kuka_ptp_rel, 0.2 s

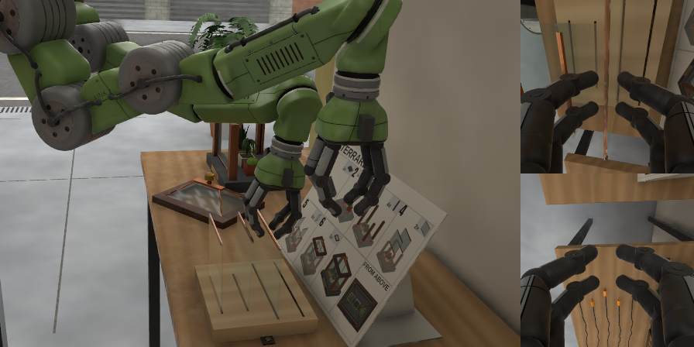R joints 34 30 76 13 106 164 72, 515 -496 351, 0 0 -100, 100 0 0, 17, tips 19 -17 147, 18 17 147, -18 17 147, -18 -17 146. L joints -42 53 6 41 135 136 -8, 491 -209 171, -16 0 -99, 99 0 -16, 18, tips 18 17 147, 18 -17 147, -18 -17 147, -18 17 147. Torso joints 773. Base. Camera 202 -1192 672, 25 90 -36, 97 -24 6

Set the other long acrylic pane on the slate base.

R: GRIP(17.8)
L: GRIP(9.0)
L: SET_thumb({thumb_x 0.0, thumb_y -4.2, thumb_z 0.4})
L: SET_index({index_x 0.0, index_y 4.9, index_z 0.0})
L: SET_middle({middle_x 0.0, middle_y 5.3, middle_z 0.3})
L: SET_ring({ring_x 0.0, ring_y -6.2, ring_z 0.4})
